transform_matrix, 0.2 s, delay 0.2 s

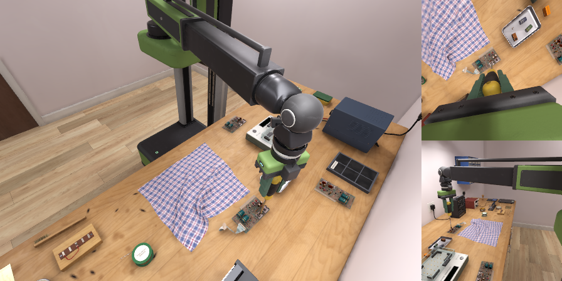R 315 838 163, 0 0 -100, -90 43 0, 33. Camera 654 931 646, -51 -49 -70, -71 70 3
matrix: -0.429 -0.904 0.002 0.315 -0.903 0.429 0.004 0.838 -0.004 0.000 -1.000 0.163; gripper: 0.033

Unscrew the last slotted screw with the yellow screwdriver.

matrix: 0.478 -0.878 0.002 0.316 -0.878 -0.478 -0.004 0.838 0.005 0.000 -1.000 0.162; gripper: 0.023
